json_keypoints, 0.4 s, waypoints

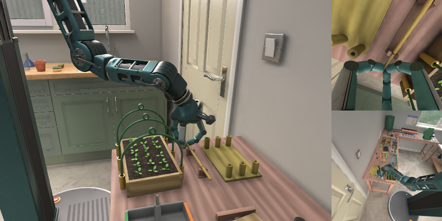R 438 -265 18, 0 0 -100, -100 9 0, 3, tips 0 -15 136, 7 4 137, -6 4 137. Camera 184 -836 374, 29 89 -35, 95 -31 0
{"arm": {"points": [438.6, -264.9, 137.7, 450.0, -265.9, 17.7, 426.7, -263.7, 17.7], "thumb": [0.0, -15.1, 136.4], "index": [6.7, 3.9, 136.7], "middle": [-6.2, 3.6, 137.2]}}

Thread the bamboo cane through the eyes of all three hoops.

{"arm": {"points": [438.8, -264.3, 139.7, 448.5, -265.4, 19.7, 428.6, -263.5, 19.7], "thumb": [0.0, -7.1, 132.3], "index": [-2.4, -1.2, 128.6], "middle": [3.8, -2.4, 128.1]}}
